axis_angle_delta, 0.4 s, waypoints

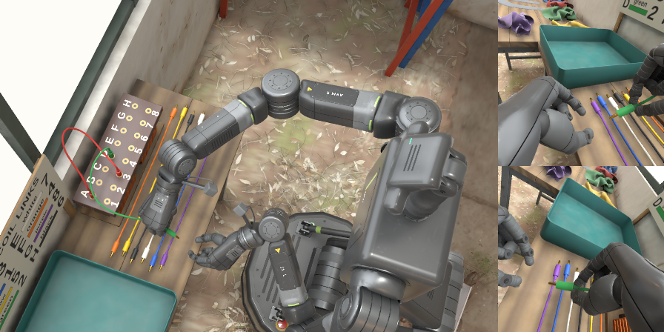R 511 137 93, -8 10 -99, 19 98 8, 0, tips 15 36 124, 16 54 125, 7 44 67, -10 42 59, -22 41 54. L 421 150 64, 74 -6 -67, -10 -99 -3, 11, tips 14 -28 124, 16 -65 126, 7 -44 74, -10 -40 65, -21 -39 59. Base. Camera 341 439 1509, 1 -35 -94, -94 -32 10

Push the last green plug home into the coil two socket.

right position: 5.0 -1.5 7.1; rotation: -0.18 -0.98 0.10 25.8; thumb: 0.0 0.4 -0.1; index: 0.0 -0.4 -0.2; middle: 0.0 0.0 0.0; ring: 0.0 0.0 0.0; little: 0.1 0.0 0.0
left position: 2.0 1.4 0.5; rotation: 0.34 0.03 -0.94 26.2; gripper: 1.0; thumb: 0.1 -0.1 0.0; index: 0.0 0.0 0.0; middle: 0.0 0.0 0.0; ring: 0.0 0.0 0.1; little: 0.0 0.0 0.0
base: 0.0 0.0 0.0
